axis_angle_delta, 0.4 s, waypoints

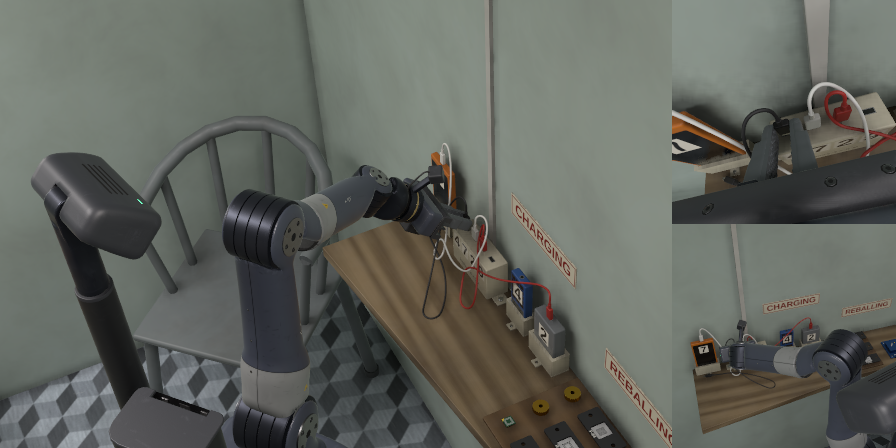R 551 -118 102, 58 -50 -64, -65 -76 0, 15. Base. Camera -796 -705 1475, 62 39 -68, 44 -89 -11

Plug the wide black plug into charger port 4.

position: -0.2 -0.1 -1.6; gripper: 0.0
base: 0.1 0.0 0.0
